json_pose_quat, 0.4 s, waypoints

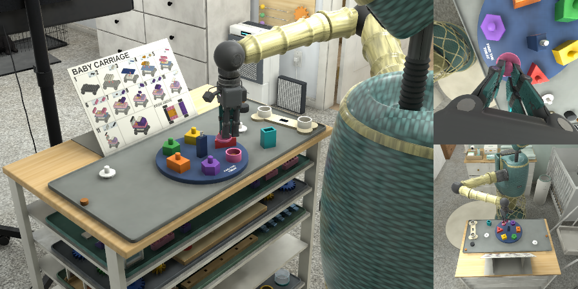R 568 -308 125, 1 0 -100, 64 -77 0, 14. Base. Camera -17 1060 871, 37 -80 -47, -91 -41 -2
{"arm": {"position": [0.568, -0.308, 0.125], "rotation": [0.001, 0.940, 0.341, 0.004], "gripper": 0.014}, "base": [0.000, 0.000, 0.000]}

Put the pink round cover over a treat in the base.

{"arm": {"position": [0.561, -0.314, 0.091], "rotation": [0.000, 0.940, 0.341, 0.001], "gripper": 0.000}}
